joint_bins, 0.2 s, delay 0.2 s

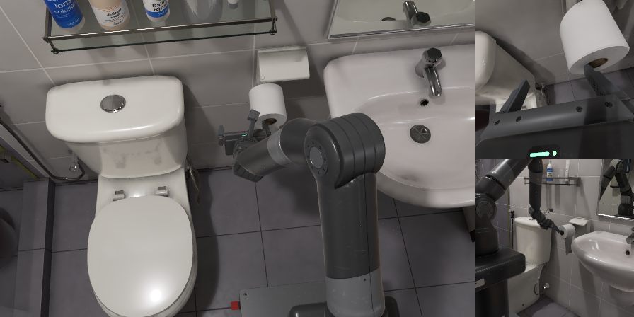R joints 89 42 20 122 35 -39 -29, 197 -611 342, -1 -76 -64, -100 0 1, 110. Camera 261 -33 1511, -3 -38 -92, -99 10 -1

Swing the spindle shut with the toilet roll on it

144 127 133 134 100 130 134 255
